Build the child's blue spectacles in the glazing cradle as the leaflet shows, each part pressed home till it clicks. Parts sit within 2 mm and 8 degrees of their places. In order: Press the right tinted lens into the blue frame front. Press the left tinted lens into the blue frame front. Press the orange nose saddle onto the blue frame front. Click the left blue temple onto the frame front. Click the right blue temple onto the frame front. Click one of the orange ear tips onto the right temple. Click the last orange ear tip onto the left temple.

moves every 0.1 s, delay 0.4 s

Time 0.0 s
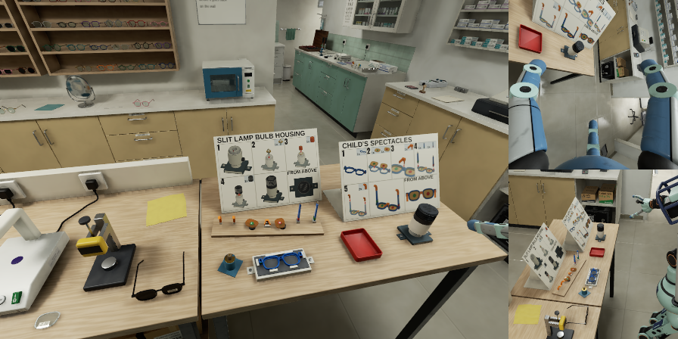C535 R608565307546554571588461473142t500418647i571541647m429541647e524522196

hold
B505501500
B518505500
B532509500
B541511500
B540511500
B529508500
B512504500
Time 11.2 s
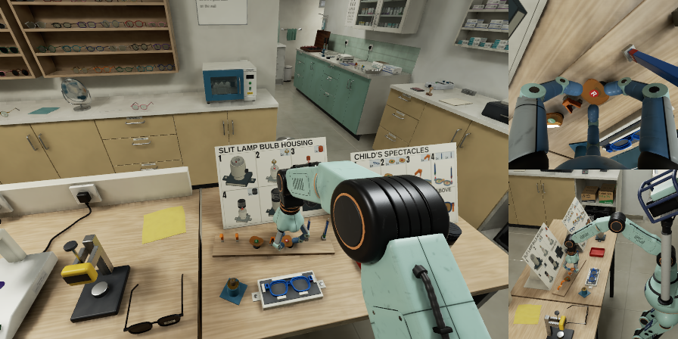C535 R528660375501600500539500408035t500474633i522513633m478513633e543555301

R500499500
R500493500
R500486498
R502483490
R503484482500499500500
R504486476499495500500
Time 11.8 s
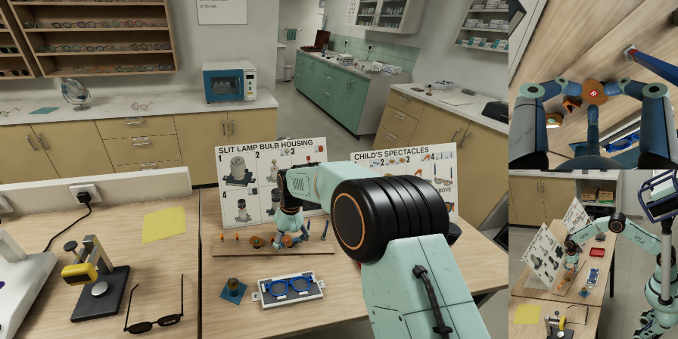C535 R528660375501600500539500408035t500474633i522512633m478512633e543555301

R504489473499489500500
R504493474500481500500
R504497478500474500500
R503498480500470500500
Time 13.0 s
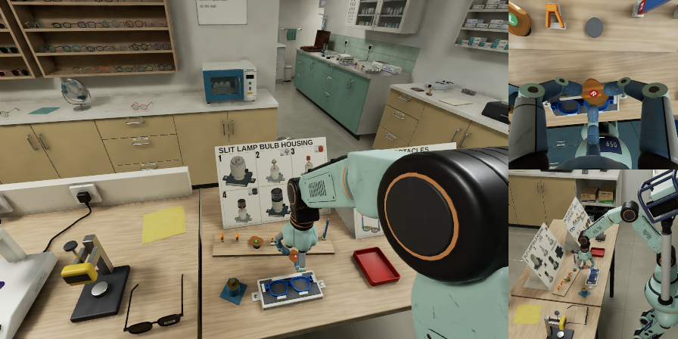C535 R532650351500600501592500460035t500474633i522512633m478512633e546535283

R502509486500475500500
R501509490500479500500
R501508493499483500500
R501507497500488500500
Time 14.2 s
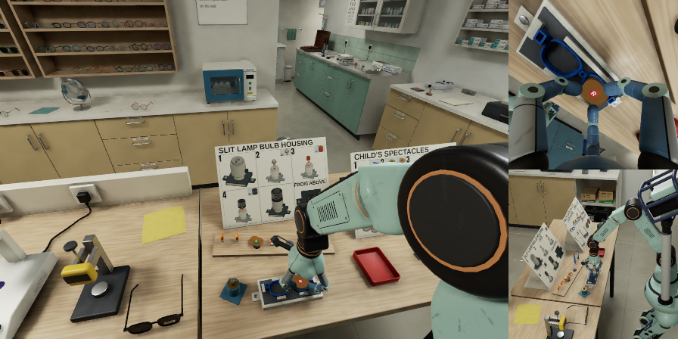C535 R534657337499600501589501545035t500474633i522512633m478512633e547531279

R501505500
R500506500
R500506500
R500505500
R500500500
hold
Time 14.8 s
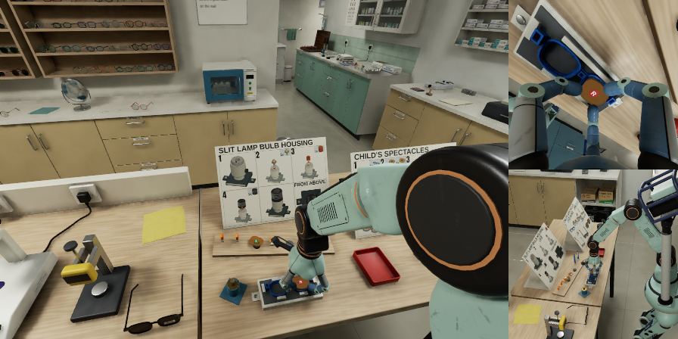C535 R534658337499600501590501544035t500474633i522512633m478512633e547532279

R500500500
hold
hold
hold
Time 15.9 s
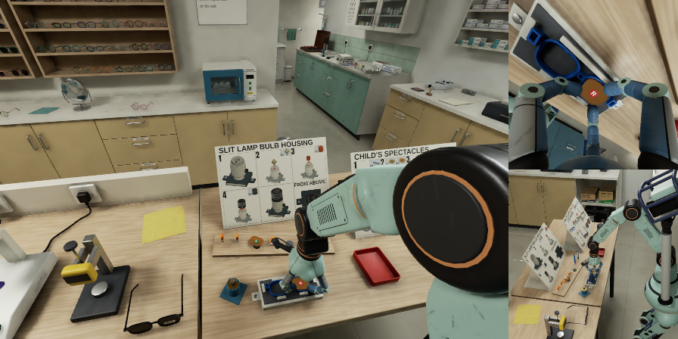C535 R534659337499600501590501544035t500474633i522512633m478512632e547532280

R500498499
R500495499
hold
hold
Ri499500500
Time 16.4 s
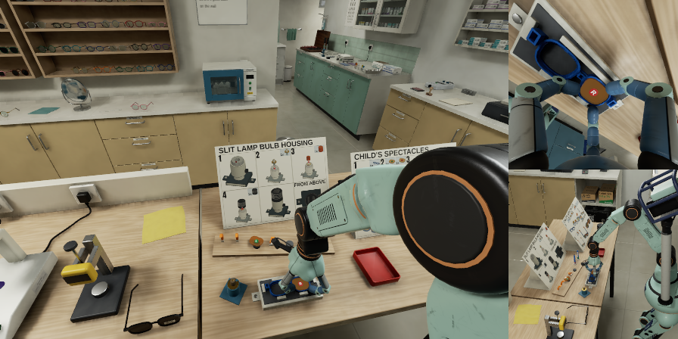C535 R534659337499600501590501544041t500471632i525514633m475514632e547532280

hold
Rt500507500i495497500m505498500
R500500500499498500500t500513500i489494500m510495500
R500500501499496499500i489494500m510494500
R500500501500497499500t500500499i497498498m502499499
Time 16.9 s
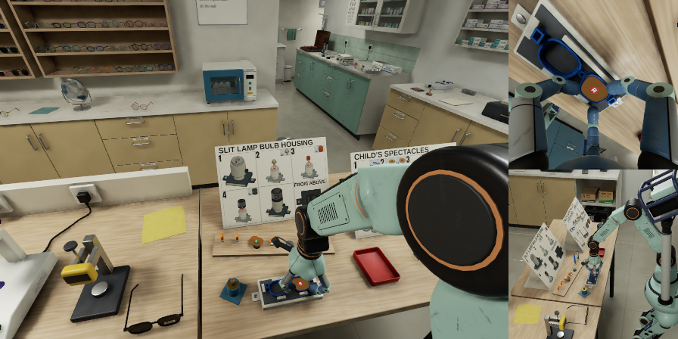C535 R534658337499600501590501544042t500471632i526515633m475514632e547532279

R500500500500498500500t500504496i491495493m509495494
Rt500501500i498499500m503498500
R500500500m502499502
Rt500498501i502501502m498501502
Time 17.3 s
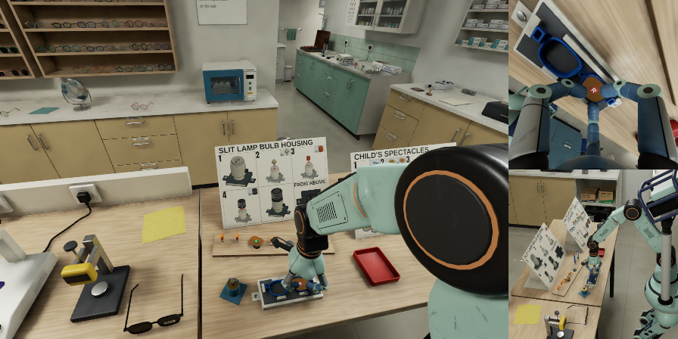C535 R534658337500600500588500547020t500482632i516509633m484509632e547532279

Rt500506497i492495495m508495495
R500502500t500502501i500500501m500500501
R500505500t500503499i496498498m504498498
R500506500t500499502i504502503m496502503
R500506500t500499501
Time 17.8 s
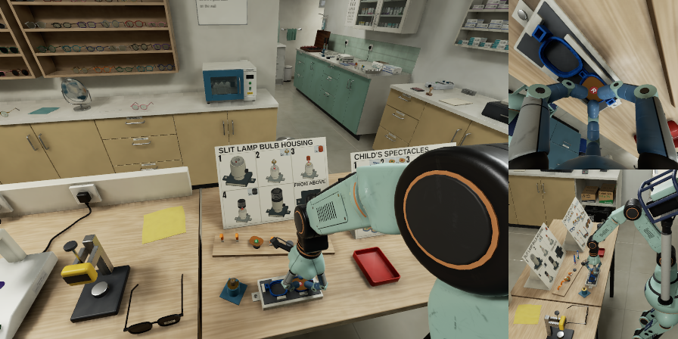C535 R534658337500600500588500548016t500482632i513508632m487508632e547532279

R500505500
R500507500t500498502i503502502m497502502
R500509500i504502503m496502503
R500511500t500498503
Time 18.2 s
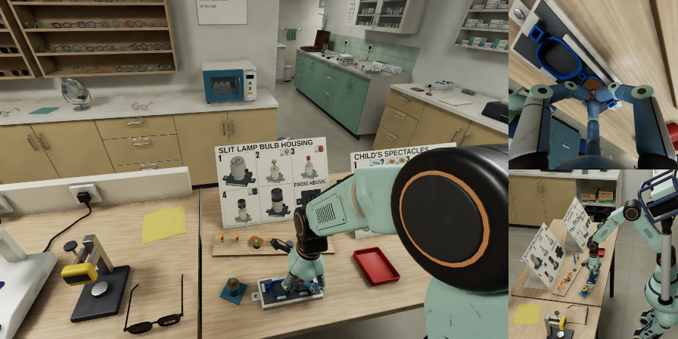C535 R534660337500600500588500548009t500486631i510506630m490506631e547533280

R500513500t500497504i505502504m495503504
R500500501
Rt500496505i506503505m494503505
R500502500m495502504
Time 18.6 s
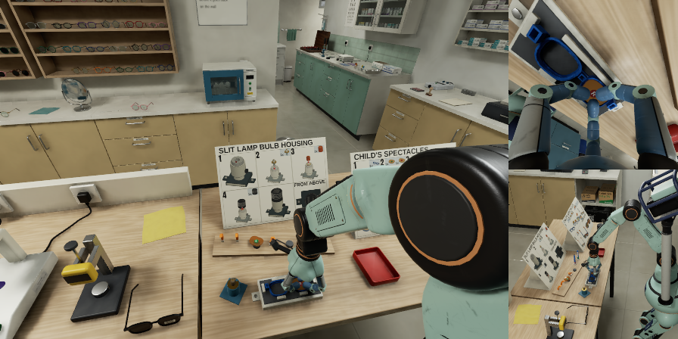C534 R534661338499600500588500548010t500486630i511507630m489506630e547533281

Rt500497503
hold
Rm497501503
R500502499t500489503i509505502m490505502
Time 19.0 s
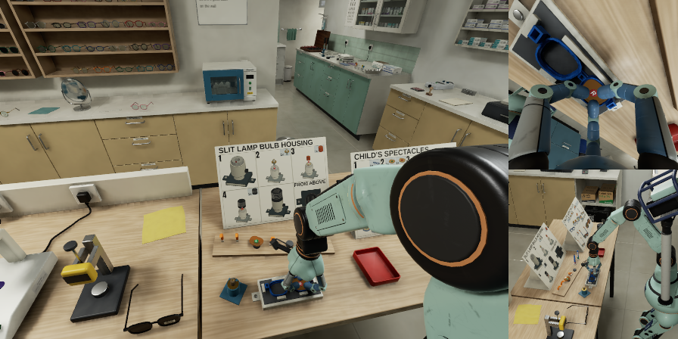C535 R534660337499600500588501548015t500485633i513508632m487508632e547533280

R500496499t500476503i520512502m479511502
R499488501t500474502i522513501m477512501
R496482505500501500500t500481500i513507499m486508499
R491479510500502500500t500500498i500500499m500501499
R484479519500502500500t500508498i495497499m505498499
R477481526500503500500m506497500
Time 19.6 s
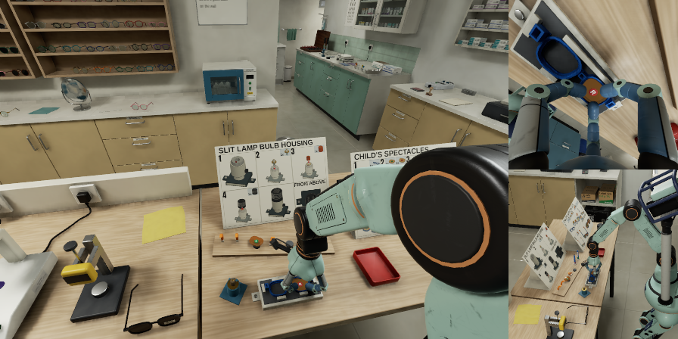C535 R534659337500600500588500548033t500475635i521512634m479512634e547532280

R472484532500503500500
R470488536500503500500m502499500
R468493537500503500500t500501500
R468496536500503500500
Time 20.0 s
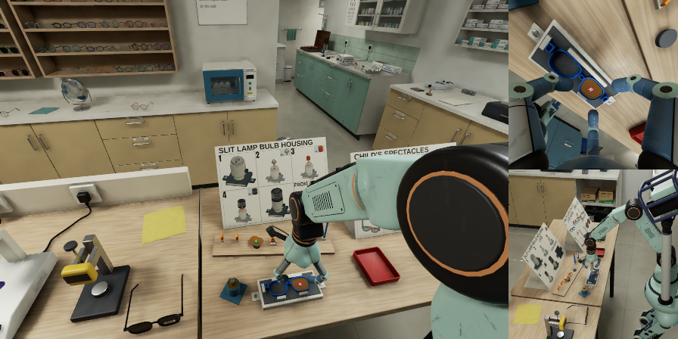C534 R530650342500600500589500546057t500463634i531518634m468518634e546531278

R470500534500503500500
R474504530501502500500
R479508524501502500500
R485509518
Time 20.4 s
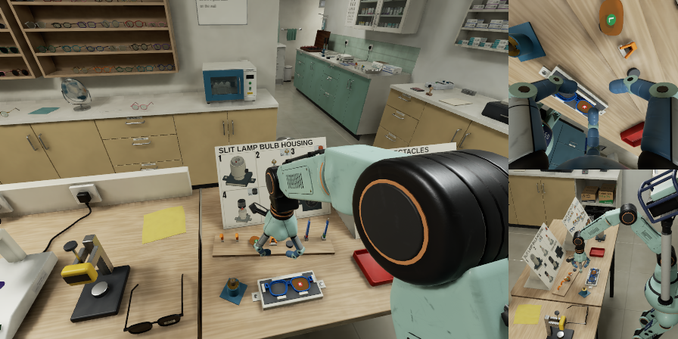C535 R517645357500600500591500542050t500467633i529517633m472516634e540538286

R491511511501501501500
R495511506
R498507503500501500500
hold
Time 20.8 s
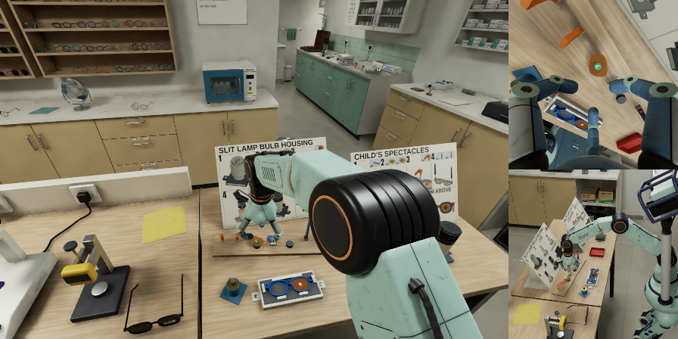C535 R506646370501600499592500538049t500468633i529517633m472516634e533551295

hold
R500500500
R501506500501500500500
R501514500
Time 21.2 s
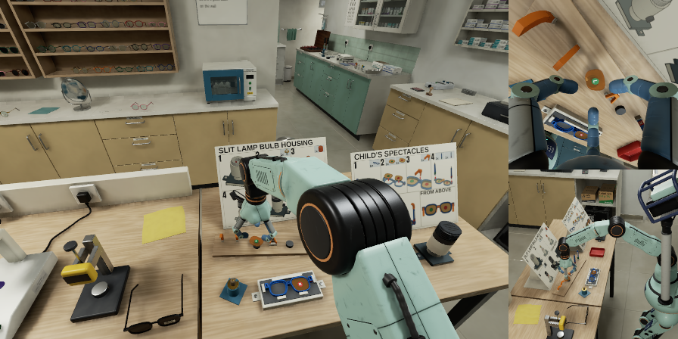C535 R503650374500600499593500537049t500468633i529517633m472516634e531556299

R501517501
R501517501501499501500
R500515500
R500511500500500500500
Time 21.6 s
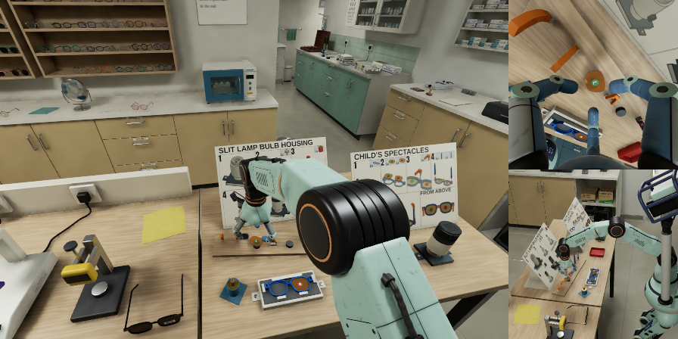C535 R503652374500600500593499537049t500468633i529517633m472516634e531556299

R500506500
R500502500
hold
hold
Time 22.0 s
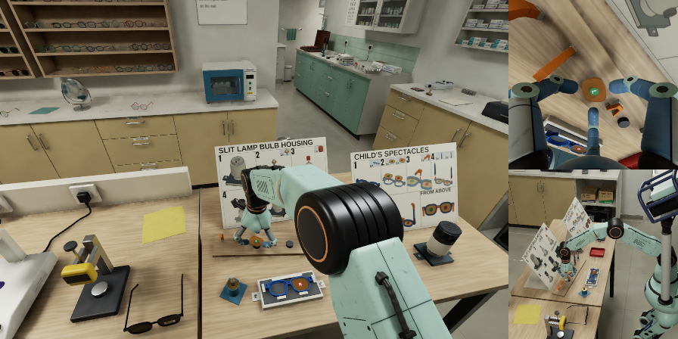C535 R503659374500600501593500538049t500468633i529517633m472516634e531558300

Rt500504499i495497499m504498499
hold
hold
Ri496498500m505497500
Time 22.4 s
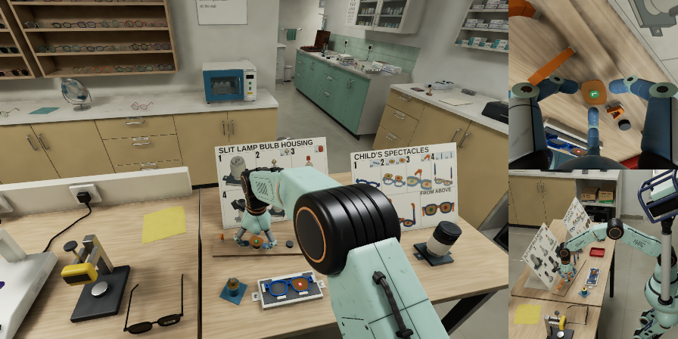C535 R503660374500600501593500537049t500468633i529517633m472516634e531559301

Ri496498500
Rt500496501i496498500m504497500
Ri496498500m505497500
Ri496498500
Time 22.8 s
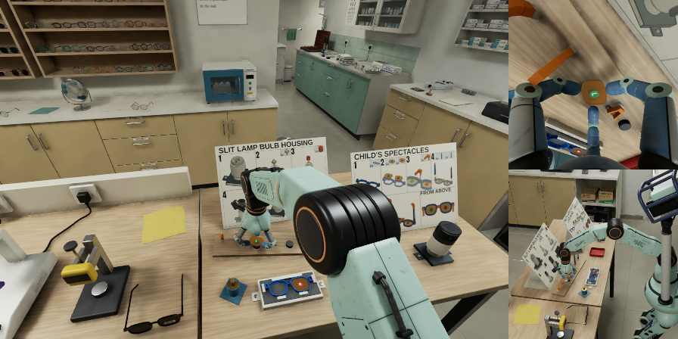C535 R503660374500600501593500537041t500471632i524514632m475514633e531559301

Ri496498500m505497500
Rt500501500i498499499m502499499
Rt500504499i496498497m504498497
Rt500504498
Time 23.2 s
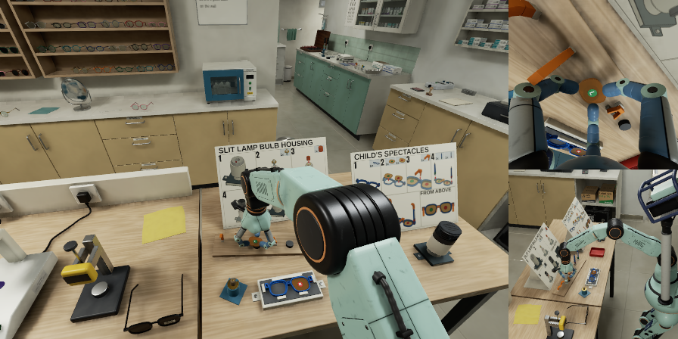C535 R503660374500600501593500537035t500468633i520512633m481511633e531559301

Rt500505498i495497497m505497497
Ri495497497m505497497
hold
hold
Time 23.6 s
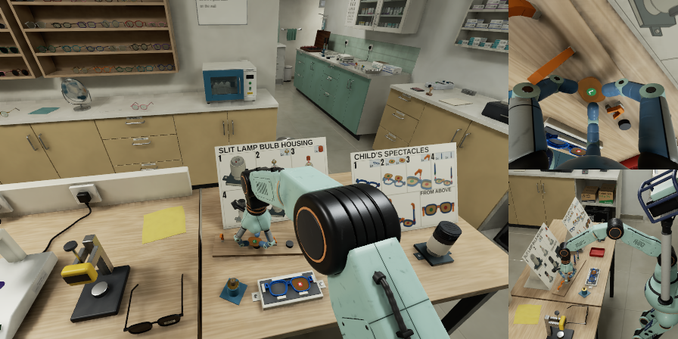C535 R503660374500600501593500537034t500468634i519511633m482510633e531559301

R500493499500499500500
R501486497500498500500
R504482490500496500500
R508484482500493500500
R513486472500491500500
R516490463500490500500
